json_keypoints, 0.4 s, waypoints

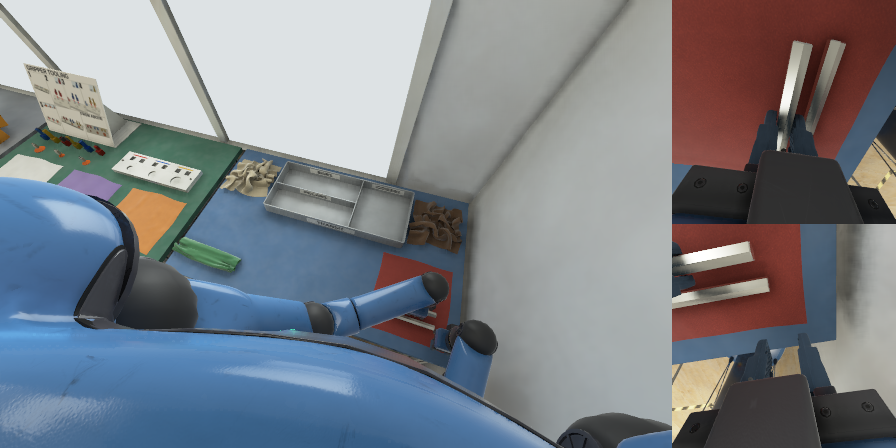R 252 -254 68, 0 0 -100, -1 -100 0, 32. L 350 -160 38, 0 0 -100, -100 2 0, 17. Base. Camera 95 19 896, 49 15 -86, 29 -96 0
{"right": {"points": [251.9, -254.0, 187.6, 252.5, -228.2, 67.6, 252.0, -279.9, 67.6]}, "left": {"points": [350.1, -159.7, 158.2, 331.8, -159.5, 38.2, 369.2, -160.3, 38.3]}, "base": [0.0, 0.0, 0.000]}

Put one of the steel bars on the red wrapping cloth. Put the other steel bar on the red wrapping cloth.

{"right": {"points": [251.7, -253.7, 187.5, 252.5, -227.9, 67.5, 251.5, -279.6, 67.5]}, "left": {"points": [350.2, -160.2, 156.9, 340.4, -160.5, 36.9, 360.8, -160.9, 37.0]}, "base": [0.0, 0.1, 0.000]}
